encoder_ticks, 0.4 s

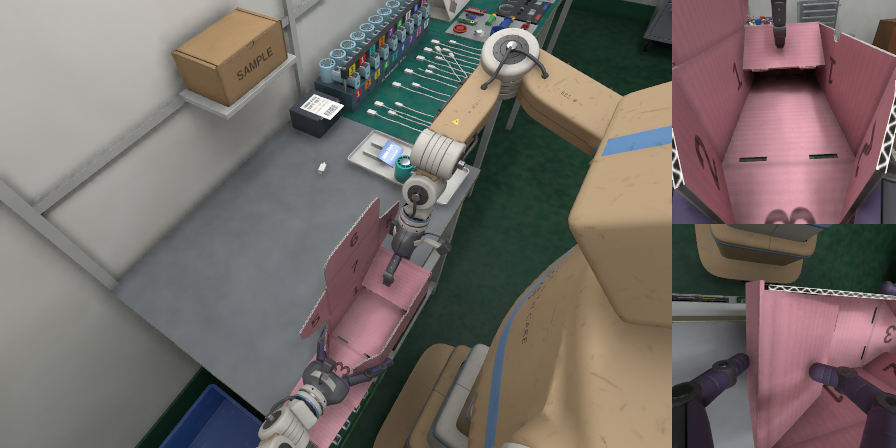R joints 105 19 -114 112 -48 2 90, 348 -69 861, 2 33 -95, -3 94 33, 54, tips 0 -41 146, 0 30 133. L joints 45 48 -74 93 -32 30 123, 347 98 818, 0 -94 -34, -100 1 -1, 126, tips 0 78 145, 0 -70 148. Torso joints 462. Base. Camera 179 316 1644, 37 -45 -81, -82 -56 -7
3238,2266,747,3322,1502,2073,3075,54,0,-41,146,0,30,133,2556,2598,1212,3105,1689,2390,3450,126,0,78,145,0,-70,148,462,0,0,2048

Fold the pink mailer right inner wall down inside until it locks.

3248,2160,724,3310,1439,2019,3098,51,0,-39,146,0,28,133,2557,2594,1211,3098,1688,2391,3449,116,0,70,148,0,-58,152,461,0,0,2048
